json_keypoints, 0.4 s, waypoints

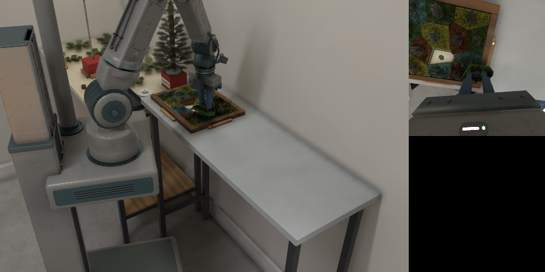R 381 219 860, 1 -1 -100, 58 -81 1, 21. Camera 96 -1091 1621, 17 81 -55, 98 -21 -1
{"arm": {"points": [380.3, 220.2, 980.1, 369.0, 235.7, 859.9, 392.9, 202.5, 860.4]}}

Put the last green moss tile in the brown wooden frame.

{"arm": {"points": [352.5, 316.2, 975.9, 341.3, 330.8, 855.8, 364.6, 300.8, 856.0]}}
